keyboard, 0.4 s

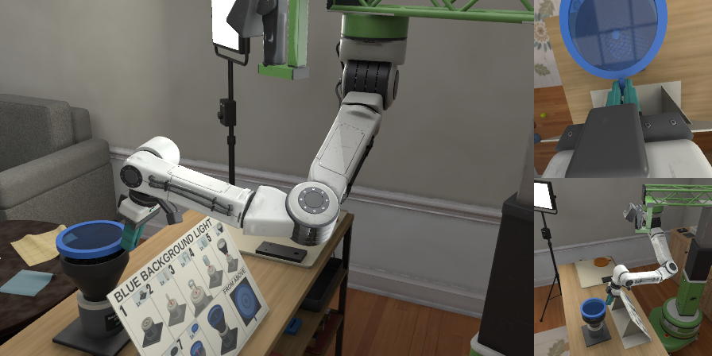R -297 542 1001, -35 93 13, 35 0 94, 9. Base. Camera 1608, 0 36 93, 100 -1 0

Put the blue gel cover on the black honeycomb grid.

> a1 f1 w1 l1 x9
